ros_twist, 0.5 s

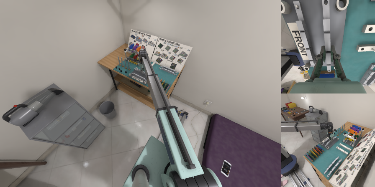R 734 665 58, 0 0 -100, 100 0 0, 13. Base. Camera 15 210 826, 47 32 -82, 56 -83 0

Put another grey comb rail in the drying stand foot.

twist: {linear: {x: 0.001, y: 0.001, z: -0.025}, angular: {x: 0.00, y: 0.00, z: 0.00}}
gripper: {position: 0.000}
cmd_vel: {linear: {x: 0.000, y: 0.000}, angular: {z: 0.000}}
